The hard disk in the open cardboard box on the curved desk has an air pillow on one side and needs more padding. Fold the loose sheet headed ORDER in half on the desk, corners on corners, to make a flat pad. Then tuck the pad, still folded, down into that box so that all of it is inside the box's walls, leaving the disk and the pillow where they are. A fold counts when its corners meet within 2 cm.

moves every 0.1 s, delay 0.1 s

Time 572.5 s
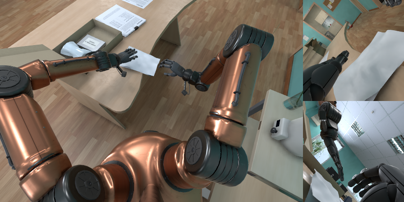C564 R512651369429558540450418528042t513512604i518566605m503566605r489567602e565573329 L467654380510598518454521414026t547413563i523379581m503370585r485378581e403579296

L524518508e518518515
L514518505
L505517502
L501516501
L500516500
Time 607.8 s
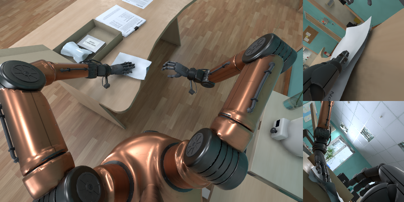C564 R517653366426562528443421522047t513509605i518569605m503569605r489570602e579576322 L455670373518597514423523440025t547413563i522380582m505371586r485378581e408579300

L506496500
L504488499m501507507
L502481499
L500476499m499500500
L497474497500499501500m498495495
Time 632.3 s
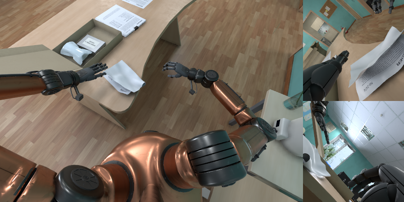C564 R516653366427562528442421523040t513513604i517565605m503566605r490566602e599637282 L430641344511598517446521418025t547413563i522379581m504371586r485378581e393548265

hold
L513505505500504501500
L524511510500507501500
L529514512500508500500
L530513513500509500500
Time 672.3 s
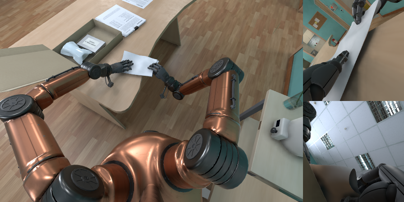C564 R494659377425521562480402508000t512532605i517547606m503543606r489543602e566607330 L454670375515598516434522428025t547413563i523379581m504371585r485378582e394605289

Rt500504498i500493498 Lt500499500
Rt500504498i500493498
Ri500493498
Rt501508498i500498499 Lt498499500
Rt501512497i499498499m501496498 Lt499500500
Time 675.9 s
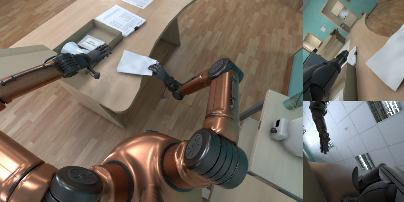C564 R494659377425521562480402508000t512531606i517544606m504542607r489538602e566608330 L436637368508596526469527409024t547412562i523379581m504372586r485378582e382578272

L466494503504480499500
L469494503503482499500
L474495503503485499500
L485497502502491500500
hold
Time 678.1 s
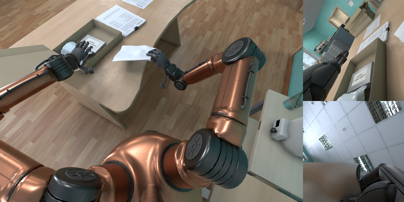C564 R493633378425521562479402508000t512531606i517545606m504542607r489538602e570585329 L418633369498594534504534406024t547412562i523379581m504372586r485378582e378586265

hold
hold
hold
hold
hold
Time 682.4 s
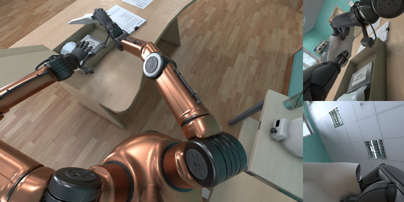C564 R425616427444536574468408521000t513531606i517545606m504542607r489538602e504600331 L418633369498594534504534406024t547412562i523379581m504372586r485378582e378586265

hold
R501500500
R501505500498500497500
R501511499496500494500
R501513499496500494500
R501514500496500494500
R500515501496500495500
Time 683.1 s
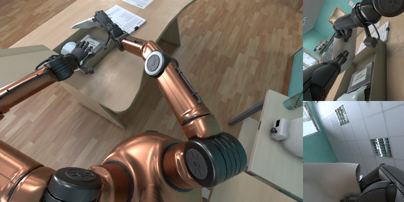C564 R425619427446542573463410524000t513531606i517545606m504542607r489538602e506599331 L418633369498594534504534406024t547412562i523379581m504372586r485378582e378586265

R500514501497500496500
R500513501498500497500
R500512500499500497500
R500512500499500497500
R501512501498500497500
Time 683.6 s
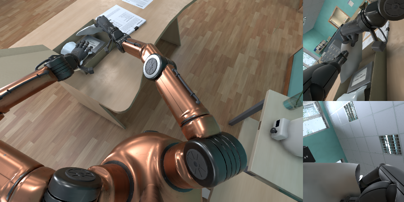C564 R425628427450551570455415529000t513531606i517545606m504542607r489538602e504602331 L418633369498594534504534406024t547412562i523379581m504372586r485378582e378586265

R501511500498500497500
R500510499498500497500
R501510500498500497500
R501510500498500497500
R501510500498500497500
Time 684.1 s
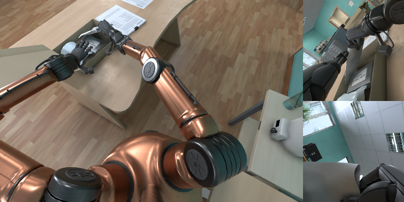C564 R426634427453556568450419532000t513531606i517545606m504542607r489538602e503605330 L418633369498594534504534406024t547412562i523379581m504372586r485378582e378586265

R501509499498500497500
R500508499498500496500
R501507500498500497500
R500504500498500498500
hold
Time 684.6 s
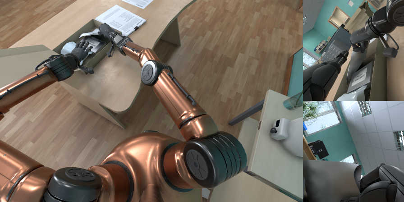C564 R426640427456561566446424535000t513531606i517545606m504542607r489538602e502607329 L418633369498594534504534406024t547412562i523379581m504372586r485378582e378586265

R500500500500500500500
hold
hold
hold
R500502498
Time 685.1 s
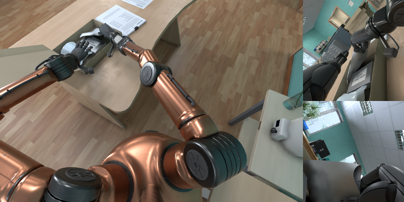C564 R426640427457562565445424535000t513531606i517545606m504542607r489538602e501608328 L418633369498594534504534406024t547412562i523379581m504372586r485378582e378586265

R499505498499500499500
R499506498499499499500
R498506497499499499500
R498505498499499499500
R499505498499499499500
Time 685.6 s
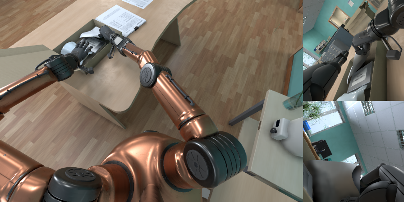C564 R426643426457563564444425536000t513531606i517545606m504542607r489538602e501609328 L418633369498594534504534406024t547412562i523379581m504372586r485378582e378586265

R499504498499500499500
hold
hold
hold
Rt500509498i500497499m500496498r500501500
Rt500499500i501506501m499507500r499509501
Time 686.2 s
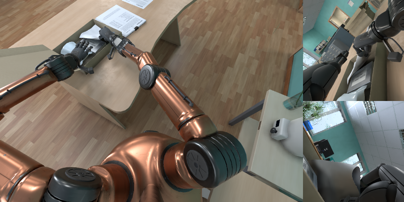C564 R425644426457565563443427537000t513531606i517545606m504542607r489538602e500610327 L418633369498594534504534406024t547412562i523379581m504372586r485378582e378586265

Rt500484500i501519501m499522500r499525502
Rt500476499i500523500m500527499r499530501
Ri499518499m501519499r501523499
Ri499511498m501512498r502511498
Rt500495499r501505498
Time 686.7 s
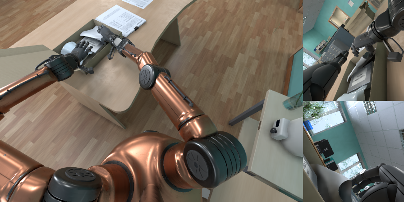C564 R425644426457565563443427537045t513510605i517568606m503567606r488569603e500610327 L418633369498594534504534406024t547412562i523379581m504372586r485378582e378586265

hold
hold
hold
hold
R500499499500500499500
R500498499499500498500
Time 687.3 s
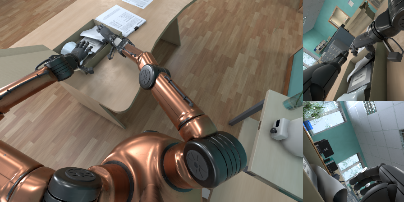C564 R425644426457565563443427537052t513507605i517571605m504572605r489572602e500610327 L418633369498594534504534406024t547412562i523379581m504372586r485378582e378586265

R500497500498501497500
R500497500499502496500
R499497499499502495500
R499497498498503494500
R499497498498503494500
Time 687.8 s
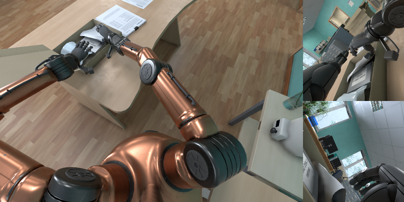C564 R425643425463568563439431539052t513507605i517571605m504572605r489572602e501605329 L418633369498594534504534406024t547412562i523379581m504372586r485378582e378586265

R499497498499502494500
R499498498499502494500
R499497498499503495500
R499497498499503495500
R501496499500503496500
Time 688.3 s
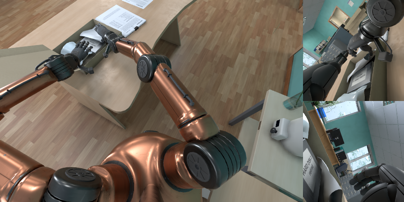C564 R425643424475574563434440545052t513507605i517571605m504572605r489572602e499598328 L418633369498594534504534406024t547412562i523379581m504372586r485378582e378586265

hold
R501499500500500499500
hold
hold
R501494497500501499500
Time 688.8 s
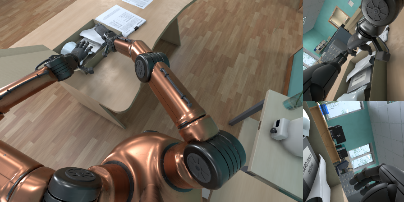C564 R425642424478575563433442546052t513507605i517571605m504572605r489572602e497595327 L418633369498594534504534406024t547412562i523379581m504372586r485378582e378586265

R505489495500502497500
R512486492e509466503
R518487490e517464504
R523487488499499501500
R525487486499498502500
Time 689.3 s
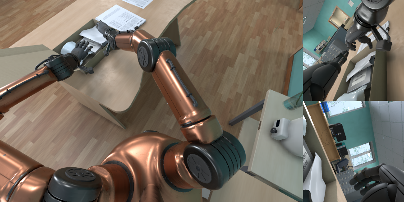C564 R431636420481575563432444547052t513507605i517571605m504572605r489572602e500581328 L418633369498594534504534406024t547412562i523379581m504372586r485378582e378586265

R529486486499497504500
R532486486499496504500
R536487487499496505500
R540487488499496505500
R544487489499495505500
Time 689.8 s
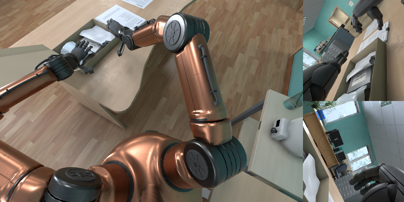C564 R449629413472574561434439544052t513507605i517571605m504572605r489572602e520565330 L418633369498594534504534406024t547412562i523379581m504372586r485378582e378586265

R545488490499494506500
R546489490499495506500
R545488491499495505500
R540489492499495505500
R534492493499496504500
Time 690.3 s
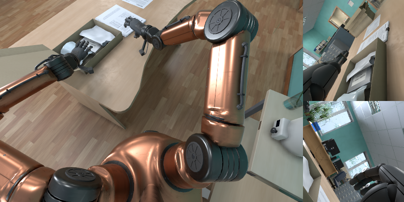C564 R472622407459572557436433539052t513507605i517571605m504572605r489572602e546558328 L418633369498594534504534406024t547412562i523379581m504372586r485378582e378586265

R519495496
R506498499500499501500
hold
hold
hold
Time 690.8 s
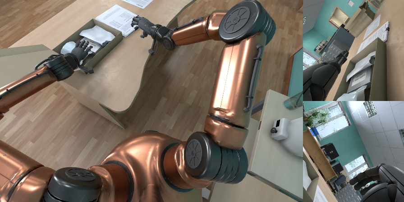C564 R479620406455571555438431537052t513507605i517571605m504572605r489572602e554557326 L418633369498594534504534406024t547412562i523379581m504372586r485378582e378586265

hold
L499498509498503500500
L498495518496507500500
R501500500 L497493523495509501500
L496491525495510501500
L495491526495510500500
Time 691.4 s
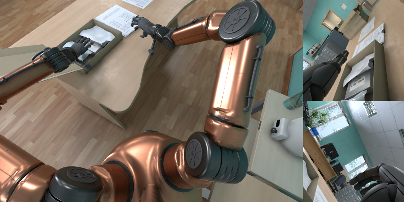C564 R479620406455571555438431537052t513507605i517571605m504572605r489572602e554557326 L417632376501596529496529404024t547412562i523379581m504372586r485378582e381580270

L493491526495509500500
L489493525495508501500
L487495523495508501500
L485497521495508501500
L483499519495508502500
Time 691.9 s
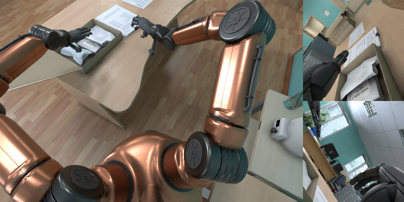C564 R479620406455571555438431537052t513507605i517571605m504572605r489572602e554557326 L412628389504598519479520404024t547412562i523379581m504372586r485378582e389579282

L482499517496507502500
L485499514497505501500
L491500508498503501500
hold
hold
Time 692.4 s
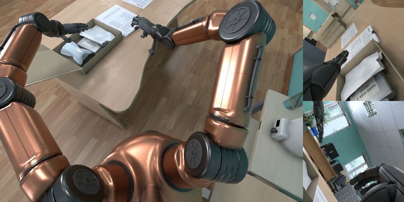C564 R479620406455571555438431537052t513507605i517571605m504572605r489572602e554557326 L404628397504599512468512406024t547412562i523379581m504371586r485378582e398587293

hold
hold
L510504501499493496500
L520508503498485492500
L525510505497482491500
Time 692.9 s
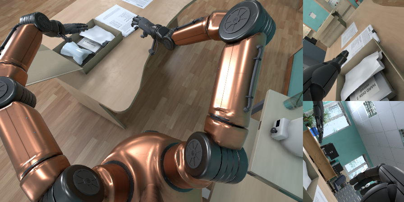C564 R479620406455571555438431537052t513507605i517571605m504572605r489572602e554557326 L406629397505599511472512405024t547412562i523379581m504371586r485378582e398586293

L526510507497482490500e506497504
L526510508498481490500e508497507
L526510508498481490500
L526508509497481490500
L526508511497481489500
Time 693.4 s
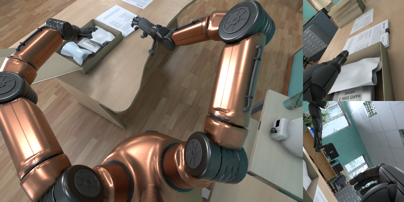C564 R479621406455571555438431537052t513507605i517571605m504572605r489572602e554558326 L419634401518598510505510401024t547412562i523379581m504371586r485378582e401584296

L525510512498481490500
L523511513498482491500
L518513512498485492500
L513515510499489494500
L508515507500493496500
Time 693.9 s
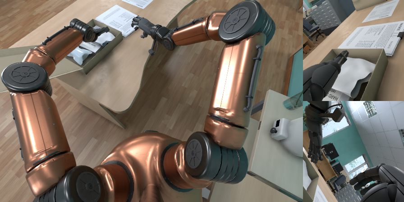C564 R479620406455571555438431537052t513507605i517571605m504572605r489572602e554557326 L433641408532593515542500409024t547412562i523379581m504371586r485378582e412584303

L506514506500495497500
L503512504
L502511502500498499500
L501509501e502508502
L501509500e501508502
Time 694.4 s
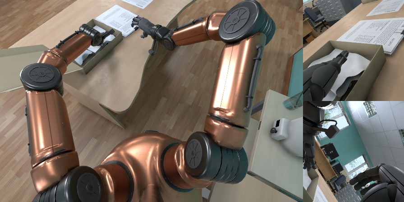C564 R479620406455571555438431537052t513507605i517571605m504572605r489572602e554557326 L436648411536592517550497413024t547412562i523379581m504371586r485378582e417589306

L500509500e501506501
L499507500e501505502
L500508499e500506501
L500508499
hold
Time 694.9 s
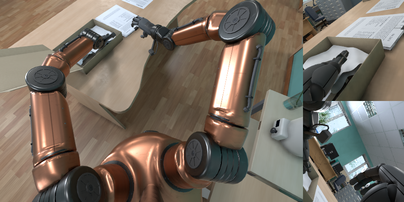C564 R479620406455571555438431537052t513507605i517571605m504572605r489572602e554557326 L436652411536592517550497413024t547412562i523379581m504371586r485378582e417592307

L500501500
hold
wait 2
Lr500500499
L502499501
L505499502
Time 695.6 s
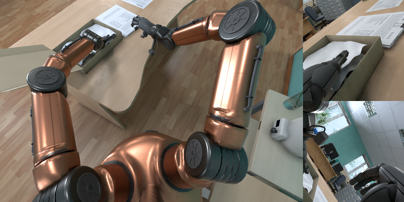C564 R479620406455571555438431537052t513507605i517571605m504572605r489572602e554557326 L436654411536592518550497413024t547412562i523379581m504371586r485378582e418593307

L507499502
L506500502r500500501
L505500502
L506500502
L506501502
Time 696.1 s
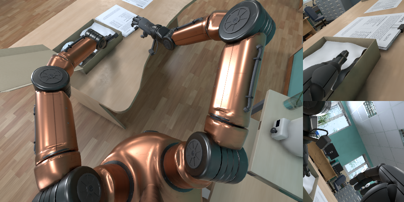C564 R479620406455571555438431537052t513507605i517571605m504572605r489572602e554557326 L439654412536592518550497413024t547412562i523379581m504371586r485378581e420593308

L506502502500499499500
L505502503
L504503503
L504504502500499499500
L505504502r499500500
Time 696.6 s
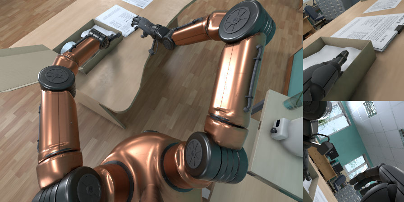C564 R479620406455571555438431537052t513507605i517571605m504572605r489572602e554557326 L442655414536591518551497414024t547412562i523379581m504371586r486378581e423595309

L504504502500499499500
L503503502500499498500r499502501
L503503501500499498500r499502502
L504504501r498503502
L503503501500499499500
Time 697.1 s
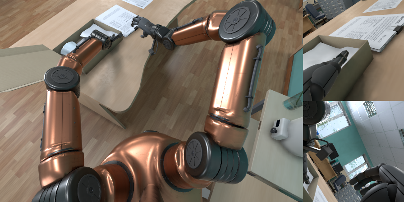C564 R479620406455571555438431537052t513507605i517571605m504572605r489572602e554557326 L444657415538591519552496415024t547412562i523379581m504371586r486377580e426597310

hold
Lr498504504
Lr498504505
Lr498504506
Lr498504505
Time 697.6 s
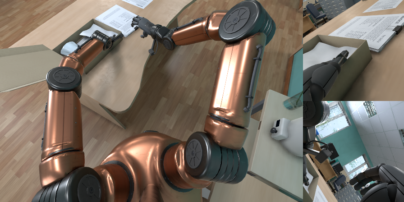C564 R479620406455571555438431537052t513507605i517571605m504572605r489572602e554557326 L445657416538590520553496415024t547412562i523379581m504371586r486378580e427597310

hold
Lr498503503
hold
hold
Lr497502502
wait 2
Lr497501502
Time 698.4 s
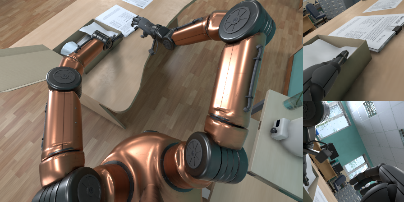C564 R479620406455571555438431537052t513507605i517571605m504572605r489572602e554557326 L445657416538590519553496415025t547412562i523379581m504371586r486379583e427597310

L499498499
L499495499r497501501
L499494500r497500500
L500494500r498500499
L500493500r499499498
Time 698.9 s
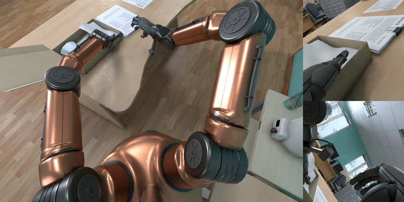C564 R479620406455571555438431537052t513507605i517571605m504572605r489572602e554557326 L445656415538590519553496415025t547412562i523379581m504371586r484380584e426596310

L500493499r500499498
L501493499r502499499
L500493500r502499499
L500492500
L499491499
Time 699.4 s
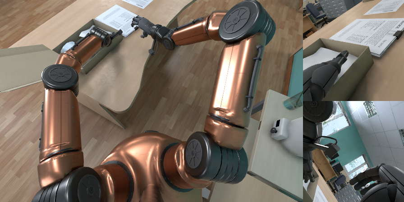C564 R479620406455571555438431537052t513507605i517571605m504572605r489572602e554557326 L445652415539590519553495415025t547412562i523379581m504371586r485378582e426594310

L497488499500501500500
L495486498500502501500
L492484497500502502500
L491484496500502502500
L490483497501502501500
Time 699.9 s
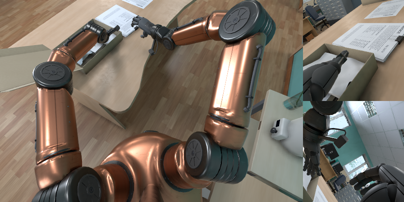C564 R479620406455571555438431537052t513507605i517571605m504572605r489572602e554557326 L442645414537591518551496414025t547412562i523379581m504371586r485378582e423590309

L491484496501503501500
L491483496500503502500e490495495
L492485497500502502500e492496495
L495491498e496495498
hold
